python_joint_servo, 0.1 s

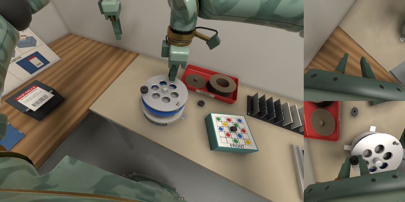R joints 123 3 -99 81 -104 102 122, 517 42 130, 0 1 -100, -98 -20 -1, 23. L joints 122 34 -100 55 142 -119 -8, 661 317 167, 1 0 -100, -93 -36 0, 37. Torso joints 188. Base. Head 17 56. Camera 205 22 408, 54 17 -83, 30 -95 0
right.servo_j([2.147, 0.059, -1.725, 1.416, -1.812, 1.787, 2.131])
right.gripper.move(0.023)
left.servo_j([2.128, 0.591, -1.750, 0.966, 2.474, -2.072, -0.139])
left.gripper.move(0.037)
torso.move(0.188)
base.move(0.000, 0.000, 0.000)
head.move(0.302, 0.972)

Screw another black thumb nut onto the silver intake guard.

right.servo_j([2.122, 0.067, -1.697, 1.415, -1.845, 1.815, 2.642])
right.gripper.move(0.009)
left.servo_j([2.128, 0.590, -1.751, 0.966, 2.475, -2.072, -0.138])
